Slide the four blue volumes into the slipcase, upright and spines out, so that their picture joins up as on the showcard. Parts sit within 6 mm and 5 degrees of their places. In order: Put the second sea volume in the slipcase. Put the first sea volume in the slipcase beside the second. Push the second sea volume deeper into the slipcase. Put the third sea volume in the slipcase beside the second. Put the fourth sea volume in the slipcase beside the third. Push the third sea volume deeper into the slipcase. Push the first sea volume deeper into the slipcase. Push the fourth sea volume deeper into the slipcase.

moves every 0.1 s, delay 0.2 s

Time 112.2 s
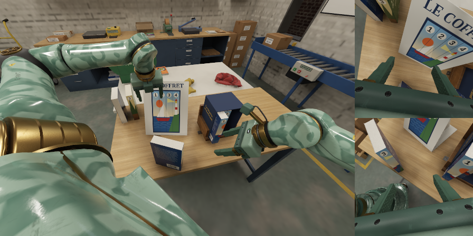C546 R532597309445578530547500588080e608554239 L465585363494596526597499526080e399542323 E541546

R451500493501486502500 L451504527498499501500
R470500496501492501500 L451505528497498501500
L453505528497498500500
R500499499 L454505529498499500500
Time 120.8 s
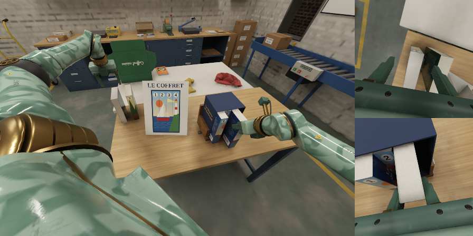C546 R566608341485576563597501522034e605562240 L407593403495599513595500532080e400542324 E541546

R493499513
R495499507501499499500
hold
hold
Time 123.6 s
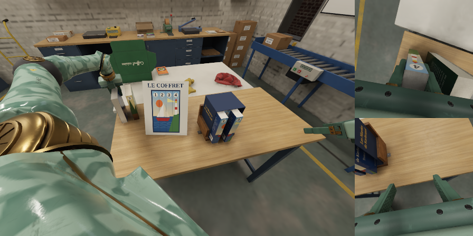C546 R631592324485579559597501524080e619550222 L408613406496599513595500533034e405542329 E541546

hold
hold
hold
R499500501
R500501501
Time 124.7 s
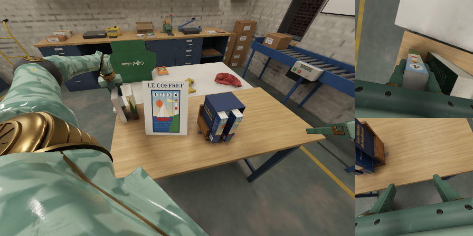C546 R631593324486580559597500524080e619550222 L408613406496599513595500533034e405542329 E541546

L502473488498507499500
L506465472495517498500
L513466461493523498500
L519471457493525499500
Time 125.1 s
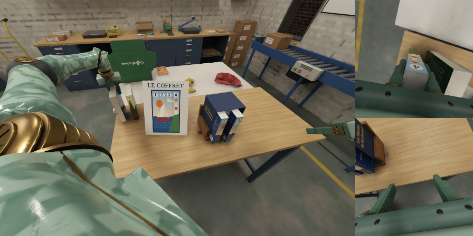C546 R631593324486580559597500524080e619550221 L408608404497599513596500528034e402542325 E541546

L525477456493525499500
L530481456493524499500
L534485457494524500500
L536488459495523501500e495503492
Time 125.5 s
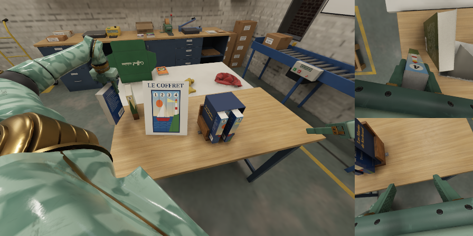C546 R631593324486580559597500524080e619550222 L417595384501600503599500487034e392547314 E541546

L538490461495523501500e499503498
L539490462496523501500
L540492464496523501500
L542494464497523501500
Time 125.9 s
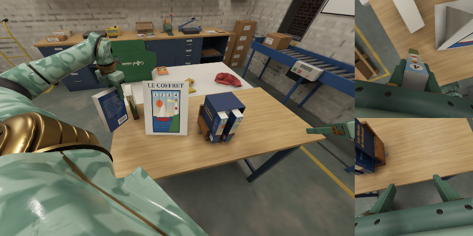C546 R631593324486580559597500524080e619550222 L431591369499600497590500457034e390548312 E541546

L543495466497522501500
L544496467497522501500
L545497469498522501500
L546498470499522501500
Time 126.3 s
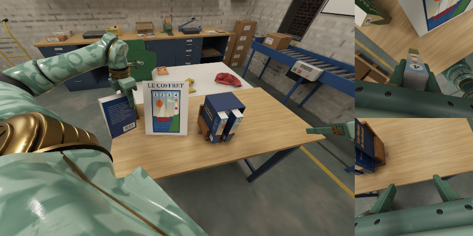C546 R631593324486580559597500524080e619550222 L452589353496600495568500426034e394544317 E541546

L545498471499522501500
L546498472499523501500
Re500500499 L547498473499522501500e542481530
L547498474499522501500e546481529
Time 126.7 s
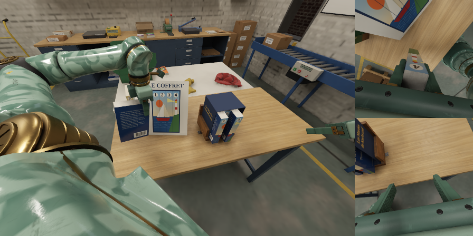C546 R631593324486580559597500524080e619550222 L469589341494600497544500410034e402540326 E541546

L547498475500522501500e551482526
L547499475500522501500e554485523
L548499476500522500500e558487518
L549499476500523500500
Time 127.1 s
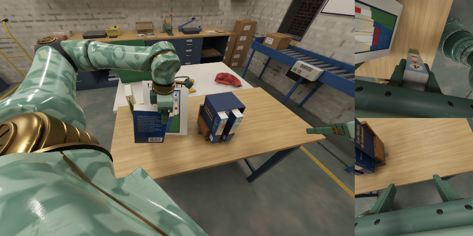C546 R631593324486580559597500524080e619550222 L490589331492600499512500401034e422532339 E541546

L549499477500523500500
L549499477500522500500
L549499477500522501500
L549499477500523501500
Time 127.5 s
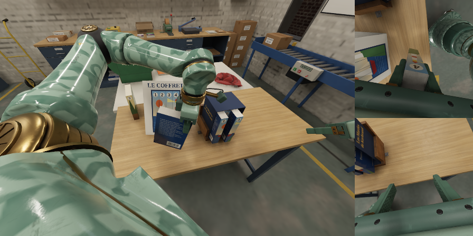C546 R631593324486580559597500524080e619550222 L512589321493600502478500403034e448528345 E541546

L549499477501523500500
L549499478501523500500
L549499478501524501500
L550500478502524501500
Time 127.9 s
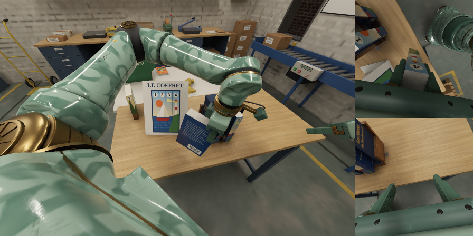C546 R631593324486580559597500524080e619550222 L533590311493600504446500416034e473526343 E541546

L550500479502524501500
L549500480503525501500
L538500484503519501500
L518499492502509500500
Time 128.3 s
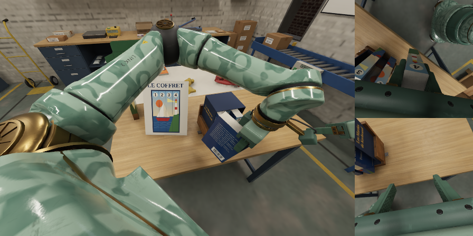C546 R631593324486580559597500524080e619550222 L558591301494600508417499445034e501524329 E541546

hold
hold
hold
hold
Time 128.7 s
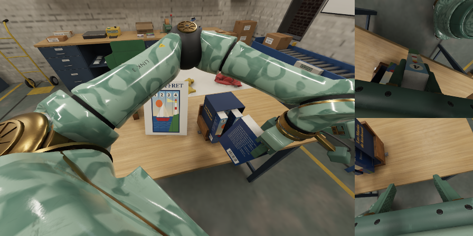C546 R631593324486580559597500524080e619550222 L565591298495599510410500456034e505524326 E541546

L500498499
L500497499502500501500
hold
hold
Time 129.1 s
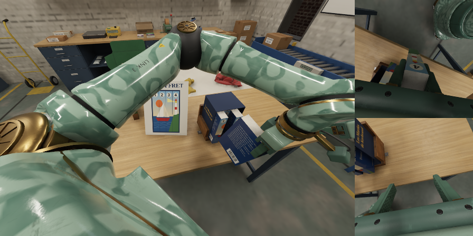C546 R631593324486580559597500524080e619550222 L565591298495599510410500456034e504524326 E541546

hold
L515508506499505500500
L530517513497510499500
L535521515496512499500
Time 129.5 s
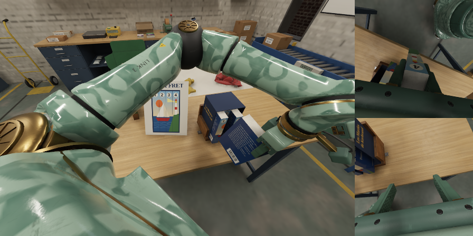C546 R631593324486580559597500524080e619550222 L565591298495599511410500456034e505523326 E541546

L535520515497511498500
L530517514498507498500
L524514513499501498500
L520512512501494499500
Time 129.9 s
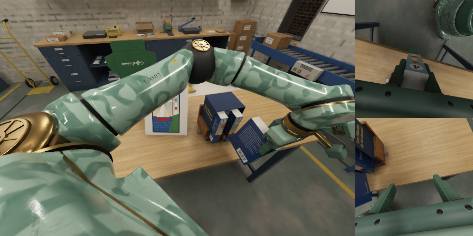C546 R631593324486580559597500524080e619550221 L580600304498600504404499471034e512532321 E541546

L516511512502489500500
L509509515501491500500
L500506518501496499500
L491503521
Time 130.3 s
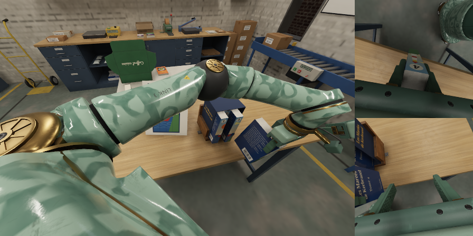C546 R631593324486580559597500524080e619550222 L590607311498600502407499463034e519540314 E541546

L486500522501499500500
L489499517501499501500
L495499510
L497499509
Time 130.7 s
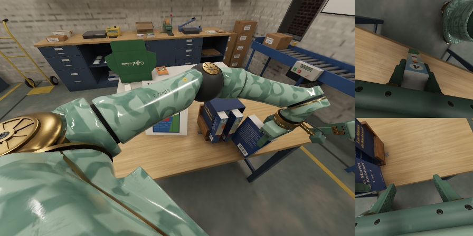C546 R631593324486580559597500524080e619550222 L587609319500600502408500461034e516541318 E541546

L495498510501501501500
L490498510501505500500
L486498507500509500500
L490498504500507501500
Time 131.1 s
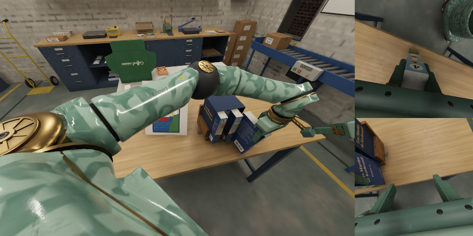C546 R631593324486580559597500524080e619550222 L585610324499600502408500462034e514541320 E541546

hold
hold
hold
hold
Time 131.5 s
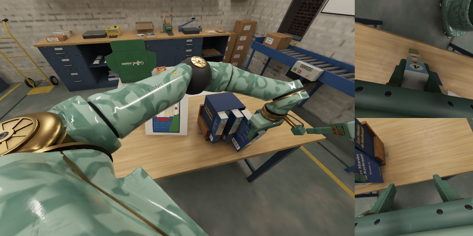C546 R631593324486580559597500524080e619550222 L581610326500600502404500471034e510540324 E541546

hold
L498498499
hold
L498497500
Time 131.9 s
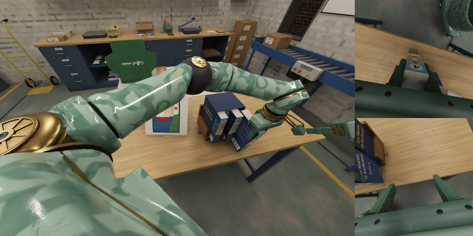C546 R631593324486580559597500524080e619550222 L582610326500600502404500471034e510540324 E541546

hold
hold
hold
L494499500500503501500
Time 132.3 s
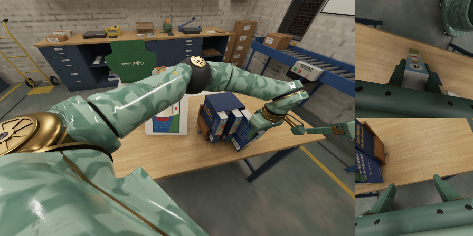C546 R631593324486580559597500524080e619550222 L581610326500600502404500471034e510540324 E541546

L490500502498506500500
L491498506496505499500
L494496510494501499500
L495493516494498499500
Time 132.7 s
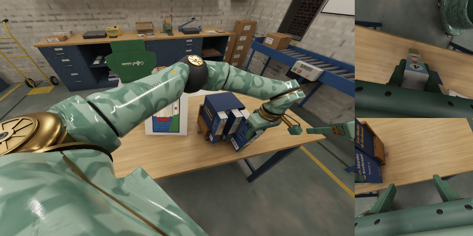C546 R631593324486580559597500524080e619550222 L579610326500600500403500476034e508540326 E541546

L495493521496498499500
L493495527498499499500
L492496531499499500500
L492497531
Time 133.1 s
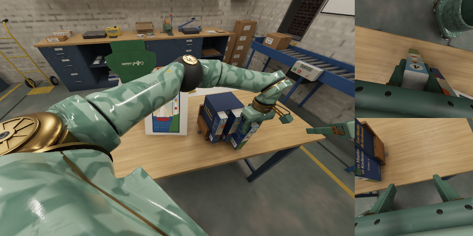C546 R631593324486580559597500524080e619550222 L577608334502599490402500478034e505541329 E541546

L493498530
L494498523
L495498515
L497498508
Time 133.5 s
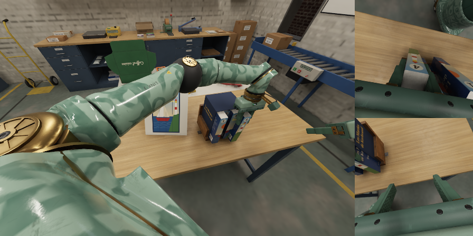C546 R631593324486580559597500524080e619550222 L574608347503599488403500477034e506542328 E541546

hold
hold
hold
L499499499500500499540
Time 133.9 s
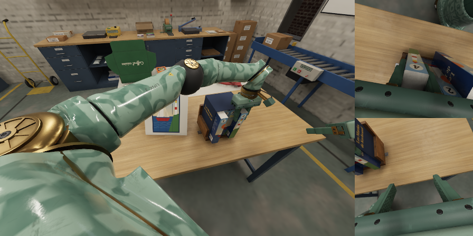C546 R631593324486580559597500524080e619550222 L574608350502599488403500477034e506543327 E541546

L499499499500500499540
L499499498500500500540
L501500495500500500521
L503500485
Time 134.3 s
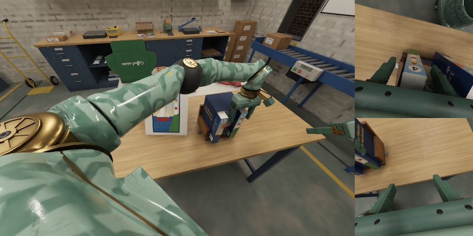C546 R631593324486580559597500524080e619550222 L574608349503599488403500477088e506543328 E541546

L504500477
L505499474
L503500475501500501500
L490503483507500502500
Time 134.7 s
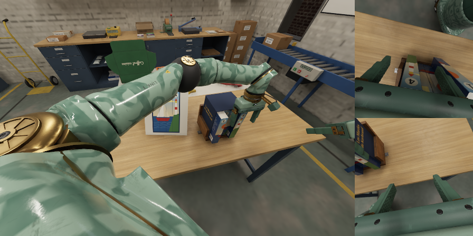C546 R631593324486580559597500524080e619550222 L576608341503599488403501477095e505541329 E541546

L476505493513500503500
L468505497516500503500e477489516
L469505498515500504500
L481503503509500503500
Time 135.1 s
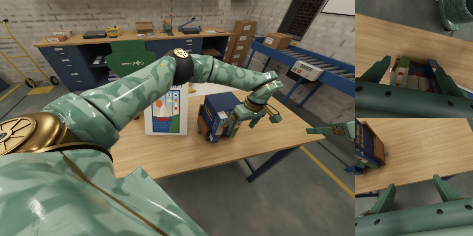C546 R631593324486580559597500524080e619550222 L567610336499600506403501477095e497537334 E541546

L492501511
L495500516
L494500520
L495499521
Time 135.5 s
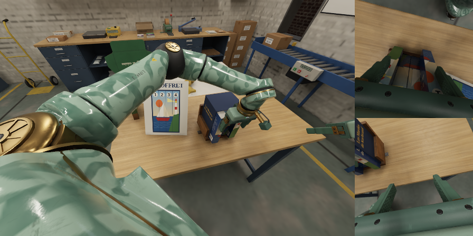C546 R631592324486580559597500524080e619550222 L562610339497599514403500477095e494535336 E541546

L495500519
L496500515
L498499510
L499499505
